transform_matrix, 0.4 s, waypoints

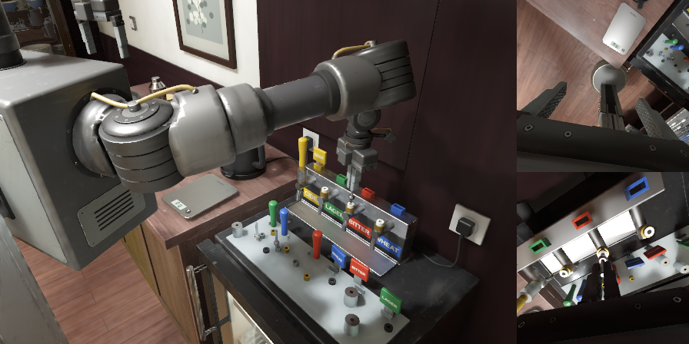R 587 -406 213, 0 0 -100, -61 -79 0, 5. L 385 187 560, 0 0 -100, 0 -100 0, 110. Base. Camera -229 -616 766, 72 45 -53, 50 -86 -4
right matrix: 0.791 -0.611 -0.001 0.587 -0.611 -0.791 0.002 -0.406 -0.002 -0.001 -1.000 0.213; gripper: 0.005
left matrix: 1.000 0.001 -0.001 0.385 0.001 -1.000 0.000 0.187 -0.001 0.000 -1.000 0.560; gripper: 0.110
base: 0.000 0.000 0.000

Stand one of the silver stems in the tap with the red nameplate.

right matrix: 0.791 -0.611 0.000 0.586 -0.611 -0.791 0.001 -0.406 -0.001 -0.001 -1.000 0.203; gripper: 0.000
left matrix: 1.000 0.001 -0.001 0.384 0.001 -1.000 0.000 0.187 -0.001 0.000 -1.000 0.560
